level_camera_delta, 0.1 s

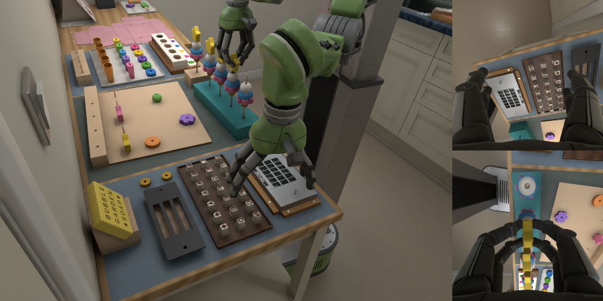R 30 375 869, -2 100 -1, -87 -2 -49, 9, tips 18 -12 146, 18 13 146, -18 12 146, -18 -13 146. L 95 429 431, 0 100 0, -99 0 -16, 126, tips 18 74 147, 18 -74 147, -18 -74 147, -18 74 147. Base. Camera 576, 1 64 77, 100 -2 0

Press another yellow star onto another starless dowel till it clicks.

R504509503498500502491t500530481i500457470m500458471r500542471 L500500500 B500500500
